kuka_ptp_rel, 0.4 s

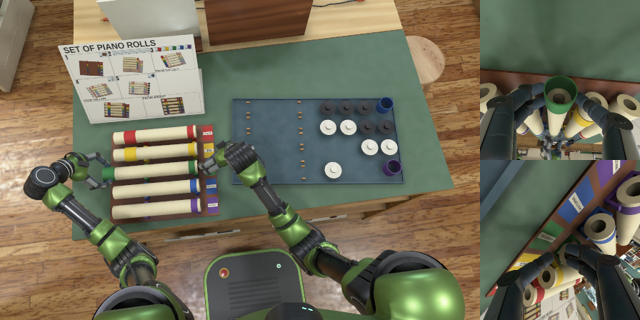R joints -32 12 101 -6 -84 -94, 516 125 43, 2 67 -74, -71 53 46, 17, tips 0 -18 145, 12 17 147, -12 16 147. L joints 43 22 87 46 -92 155, 522 464 49, -1 -48 -88, 100 -3 0, 42, tips 0 30 146, 12 -30 146, -12 -29 146. Torso joints 608. Base. Camera 159 47 1194, 30 -3 -95, -12 -99 0

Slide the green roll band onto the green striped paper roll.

R: GRIP(17.3)
L: PTP_REL {A1 0.41, A2 0.38, A3 -1.66, A4 1.86, A5 -0.08, A6 0.40}
L: GRIP(27.5)
